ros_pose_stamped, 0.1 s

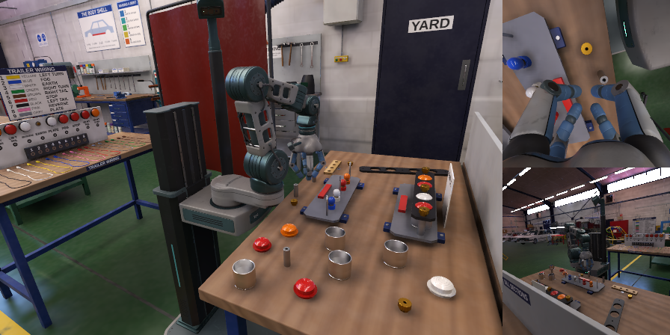R 295 191 99, 1 0 -100, -49 87 0, 30, tips 0 -24 157, 25 0 157, 0 25 157, -24 0 157. Base. Camera 642 -802 524, -48 80 -35, 87 49 -7
pose: {position: {x: 0.2945, y: 0.1912, z: 0.0993}, orientation: {x: -0.252, y: 0.968, z: 0.001, w: 0.004}}
gripper: {position: 0.0300}
thumb: {thumb_x: 0.0000, thumb_y: -0.0244, thumb_z: 0.1571}
index: {index_x: 0.0246, index_y: 0.0000, index_z: 0.1574}
middle: {middle_x: 0.0000, middle_y: 0.0246, middle_z: 0.1572}
ring: {ring_x: -0.0243, ring_y: 0.0000, ring_z: 0.1573}
base: {forward: 0.0000, left: 0.0000, turn_left: 0.000}

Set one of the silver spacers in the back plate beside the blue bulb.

pose: {position: {x: 0.2690, y: 0.1831, z: 0.1032}, orientation: {x: -0.179, y: 0.984, z: 0.001, w: 0.000}}
gripper: {position: 0.0302}
thumb: {thumb_x: 0.0000, thumb_y: -0.0239, thumb_z: 0.1572}
index: {index_x: 0.0249, index_y: 0.0000, index_z: 0.1572}
middle: {middle_x: 0.0000, middle_y: 0.0247, middle_z: 0.1572}
ring: {ring_x: -0.0245, ring_y: 0.0000, ring_z: 0.1571}
